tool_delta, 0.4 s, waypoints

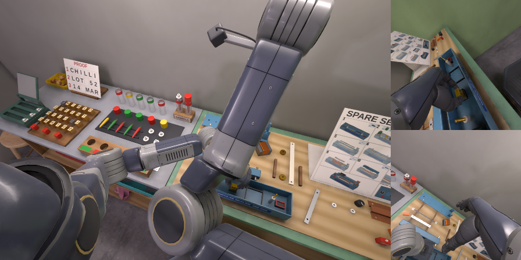R 146 295 359, 0 100 0, 35 0 94, 96, tips 15 -12 123, 21 106 124, 4 106 125, -13 107 122, -28 104 102. L 145 638 269, -1 100 0, -94 -1 34, 9, tips 15 -29 124, 16 -61 125, 6 -46 62, -11 -43 56, -22 -42 51. Base. Head 20 50. Camera 696, 0 77 64, 100 0 0

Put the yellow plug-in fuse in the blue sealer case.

R500500500 L500499502500500500491t502486496i502513496m500500500r500500500l500500500 B500500500
